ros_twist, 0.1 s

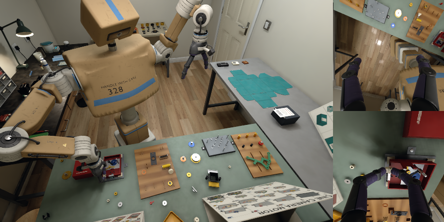R 292 -294 57, -1 0 -100, -92 40 1, 9, tips 0 -13 145, 0 12 146. L 298 282 478, 0 0 -100, 0 -100 0, 126, tips 0 75 146, 0 -74 147. Base. Camera 767 -220 888, -58 40 -71, 58 81 -1

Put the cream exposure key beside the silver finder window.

right_twist: {linear: {x: -0.001, y: 0.003, z: -0.032}, angular: {x: 0.00, y: 0.00, z: 0.04}}
right_gripper: {position: 0.000}
right_thumb: {thumb_x: 0.000, thumb_y: 0.000, thumb_z: 0.000}
right_index: {index_x: 0.000, index_y: 0.000, index_z: 0.000}
left_twist: {linear: {x: 0.000, y: 0.000, z: 0.000}, angular: {x: 0.00, y: 0.00, z: 0.00}}
left_gripper: {position: 0.126}
left_thumb: {thumb_x: 0.000, thumb_y: 0.000, thumb_z: 0.000}
left_index: {index_x: 0.000, index_y: 0.000, index_z: 0.000}
cmd_vel: {linear: {x: 0.000, y: 0.000}, angular: {z: 0.00}}
